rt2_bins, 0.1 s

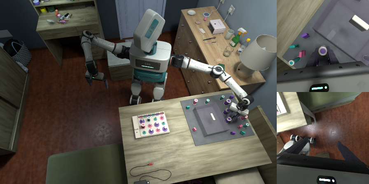R 381 -355 252, 0 0 -100, 0 -100 0, 128. L 360 749 64, 22 -8 -97, -34 -94 0, 37. Base. Camera 1007 124 1375, -49 -12 -86, -22 98 -1

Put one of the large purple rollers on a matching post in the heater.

0 128 128 128 128 128 128 0 128 128 136 128 128 128 202 128 128 128
